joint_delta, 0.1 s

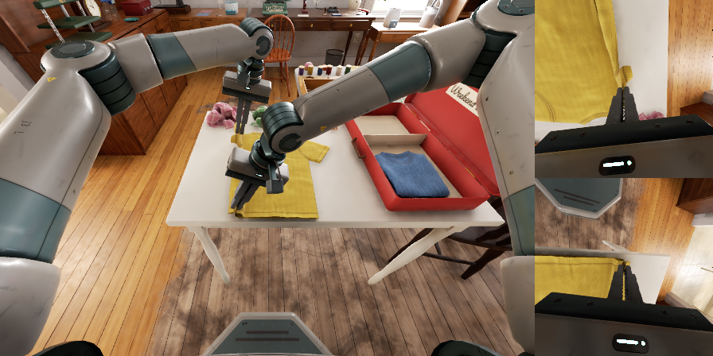R joints 109 18 -111 125 -90 44 -73, 438 80 40, 0 42 -91, 0 91 42, 5. L joints 99 13 -93 72 91 -103 58, 695 91 95, 0 24 -97, 0 97 24, 3. Torso joints 538. Base. Head 0 48. Camera 135 0 481, 67 0 -75, 0 -100 0

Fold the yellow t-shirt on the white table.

R496507500505492493503502 L501486495489497493501497 B500500500
